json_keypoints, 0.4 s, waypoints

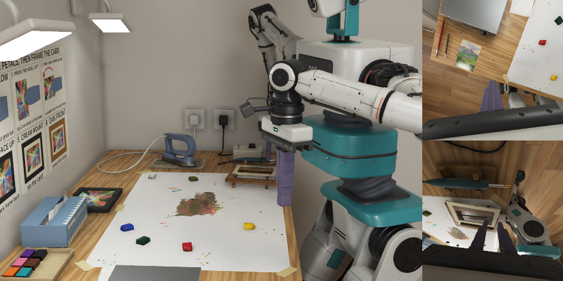R 81 -426 65, 29 58 -77, -90 44 0, 28. L 360 330 208, 0 0 -100, 12 -99 0, 0. Base. Camera 803 1374 617, -26 -94 -24, -96 27 -1
{"right": {"points": [46.3, -495.3, 156.5, 102.3, -436.8, 64.7, 59.3, -415.5, 64.6]}, "left": {"points": [359.6, 330.6, 327.8, 360.8, 320.5, 207.8, 358.3, 340.4, 207.7]}, "base": [0.0, 0.0, 0.000]}

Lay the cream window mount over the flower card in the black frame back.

{"right": {"points": [37.9, -493.1, 133.8, 95.9, -436.7, 41.9, 53.6, -413.9, 41.8]}, "left": {"points": [359.6, 330.8, 327.8, 360.8, 320.7, 207.8, 358.3, 340.6, 207.8]}}
